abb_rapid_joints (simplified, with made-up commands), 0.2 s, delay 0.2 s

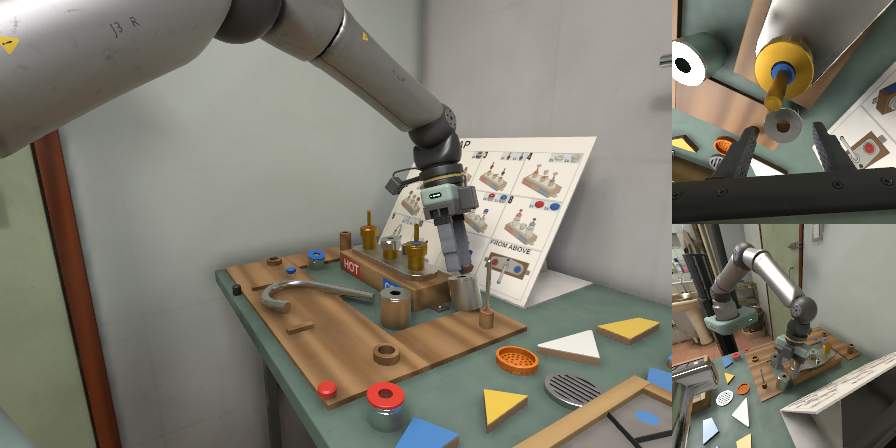R joints 1 56 -16 64 -4 65 77, 665 -172 80, -14 -27 -95, 99 5 -16, 60. Torso joints 462. Base. Camera 76 -345 285, 80 56 -23, 56 -82 -4
MoveAbsJ [1.4,56.2,-15.8,64.4,-4.3,65.4,76.7], v10, fine, tool0;
g_MoveTo 60.1;
Set_torso [461.7];
Set_base [0.0,0.0,0.0];

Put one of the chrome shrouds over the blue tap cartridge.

MoveAbsJ [2.3,58.4,-15.7,65.7,-4.1,62.2,76.4], v100, fine, tool0;
Set_base [-0.1,-0.2,0.0];
